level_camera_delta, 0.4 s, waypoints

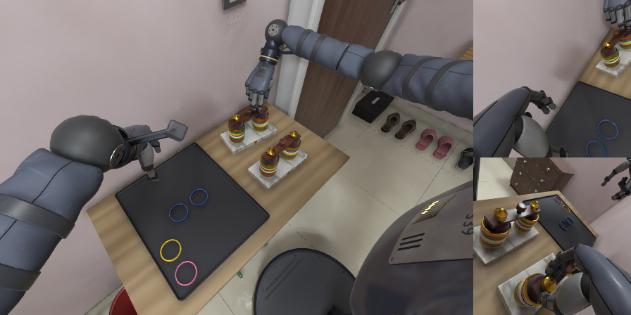R 72 512 584, 0 100 0, -52 0 -86, 28, tips 15 25 124, 24 68 126, 6 69 126, -10 40 66, -22 39 59. L -198 393 265, 0 100 0, 27 0 -96, 64, tips 15 -7 124, 24 -86 126, 6 -86 126, -10 -40 66, -21 -38 59. Base. Camera 645, -3 82 57, 100 3 0

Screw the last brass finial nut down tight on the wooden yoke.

R500500500500500500489t500505500i500494500m500494500r500500500l500500500 L500500500500500500499t500500500i500500500m500500500r500500500l501500499
